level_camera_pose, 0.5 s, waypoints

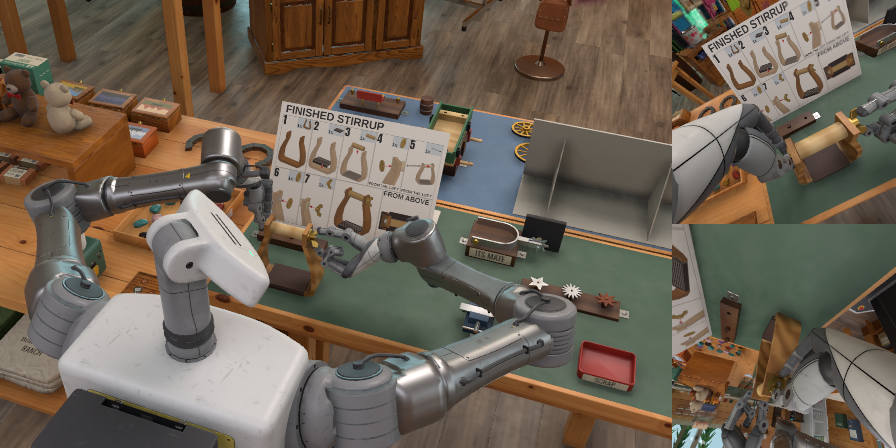R -4 1031 1214, -88 -18 43, -28 94 -19, 11, tips 15 32 134, 16 70 135, 7 48 80, -11 44 72. L -131 1023 1259, 10 96 -24, -31 -20 -93, 0, tips 17 -42 134, 18 -64 134, 7 -49 67, -11 -47 60. Base. Camera 1183, 2 63 78, 100 -3 0
R499758554412482543472594481011t500500500i500500500m500500500r500500500 L467756565510596476469480407000t500500500i500500500m500500500r500500500 B500500500

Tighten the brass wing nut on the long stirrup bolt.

R498758553416489553463583458007t501502499i500498500 L467756565511597476469480407000t500461479i510548467
